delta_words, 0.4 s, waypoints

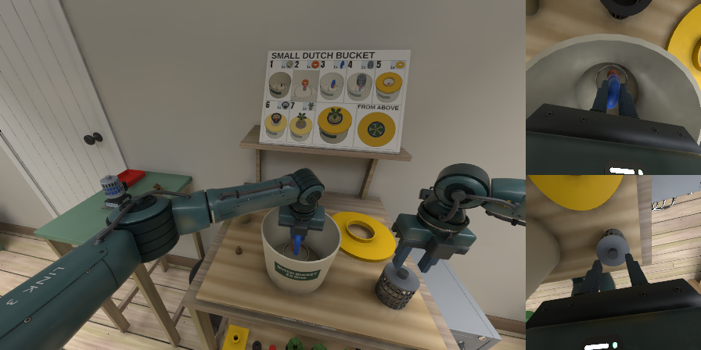R 327 383 267, 0 100 1, 98 0 -18, 42. L 102 430 392, 5 97 24, 98 -1 -18, 18. Base. Camera 529, 0 50 86, 100 0 0

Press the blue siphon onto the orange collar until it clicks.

R right 1 down 2 away 4 tipaway 0 L down 35 away 3 tipnear 2 close 9 B500500500
